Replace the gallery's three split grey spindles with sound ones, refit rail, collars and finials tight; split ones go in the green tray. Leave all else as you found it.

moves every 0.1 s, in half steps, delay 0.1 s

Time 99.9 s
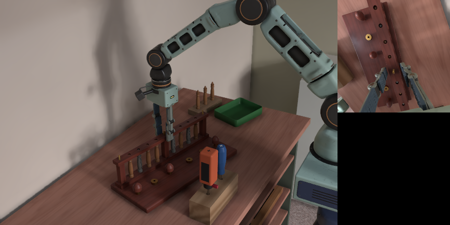C529 R488705579500600500429500571041e556589548

R500500500
hold
hold
hold
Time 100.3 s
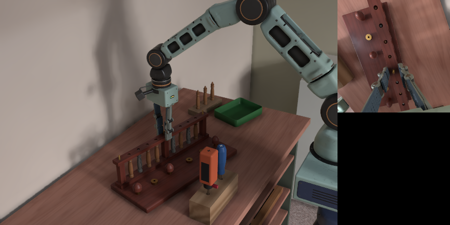C529 R488705579500600500429500571028e556589548

hold
hold
hold
R500494500
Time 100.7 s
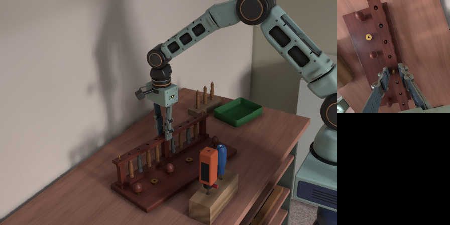C529 R488705579500600500429500571028e556589548

R500488500
R500482500
R500484500
R500490500
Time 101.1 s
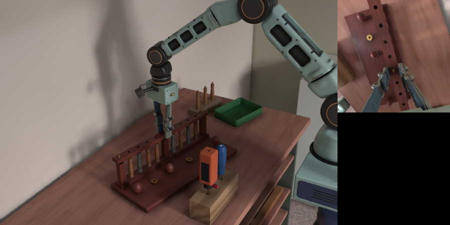C529 R488702579499600500429500571028e557588548

R500496500
hold
hold
R500492500
R500480500
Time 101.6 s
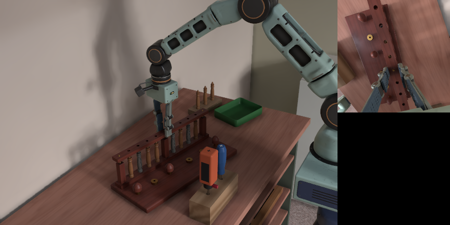C529 R488702579500600500429500571028e557587547

R502460497
R509452492
R529490470
R547538451
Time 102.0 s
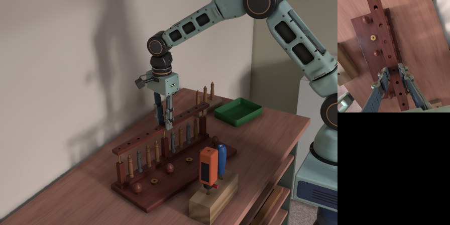C529 R489694578499600500429499571028e560584546

R557564443
R557568443
R555572446
R550572450
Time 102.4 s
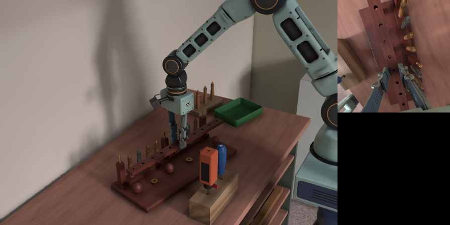C529 R501708565499600500429499571028e564580541

R536568463
R521560480
R508548493
R504536498
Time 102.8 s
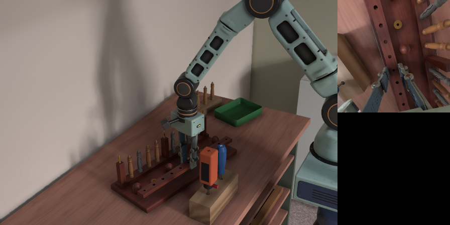C529 R508722559500600500430500571028e560582541

R500524500
R498520499
R498510499
hold
